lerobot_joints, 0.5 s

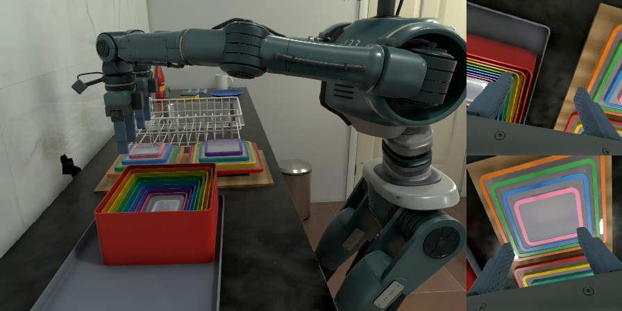R joints 99 14 -97 46 -81 92 31, 619 -149 161, 0 0 -100, 1 -100 0, 79. L joints 101 -2 -108 33 -69 90 33, 617 56 160, 0 1 -100, 1 -100 -1, 78. Torso joints 396. Base. Camera 394 896 415, -2 -94 -33, -100 3 -3
{"right_j1.pos": 98.7, "right_j2.pos": 14.4, "right_j3.pos": -97.5, "right_j4.pos": 46.0, "right_j5.pos": -80.5, "right_j6.pos": 92.1, "right_j7.pos": 30.8, "right_grip.pos": 72, "left_j1.pos": 100.9, "left_j2.pos": -1.7, "left_j3.pos": -108.0, "left_j4.pos": 32.7, "left_j5.pos": -68.9, "left_j6.pos": 89.9, "left_j7.pos": 33.4, "left_grip.pos": 71, "t1.pos": 395.8, "forward.pos": 0.0, "left.pos": 0.0, "turn_left.pos": 0.0}

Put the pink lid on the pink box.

{"right_j1.pos": 98.7, "right_j2.pos": 14.4, "right_j3.pos": -97.5, "right_j4.pos": 46.0, "right_j5.pos": -80.5, "right_j6.pos": 92.1, "right_j7.pos": 30.8, "right_grip.pos": 72, "left_j1.pos": 100.9, "left_j2.pos": -1.7, "left_j3.pos": -108.1, "left_j4.pos": 32.7, "left_j5.pos": -68.9, "left_j6.pos": 89.9, "left_j7.pos": 33.4, "left_grip.pos": 71, "t1.pos": 395.8, "forward.pos": 0.0, "left.pos": -72.6, "turn_left.pos": 0.0}
